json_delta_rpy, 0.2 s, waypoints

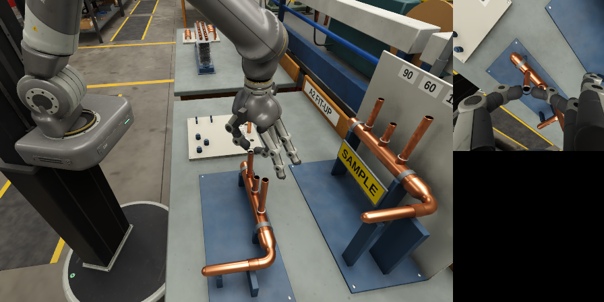R 577 6 173, 0 0 -100, 89 -45 0, 13, tips 0 -22 158, 30 110 169, 0 15 160, -30 100 174. Camera 597 -474 587, -14 74 -66, 98 18 -1

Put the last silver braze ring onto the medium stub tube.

{"arm": {"position": {"x": 0.1, "y": 1.1, "z": -3.1}, "grip": 0.00, "thumb": {"thumb_x": 0.0, "thumb_y": 3.9, "thumb_z": -1.8}, "index": {"index_x": 0.0, "index_y": 1.2, "index_z": -0.6}, "middle": {"middle_x": 0.0, "middle_y": -5.8, "middle_z": -2.8}}}
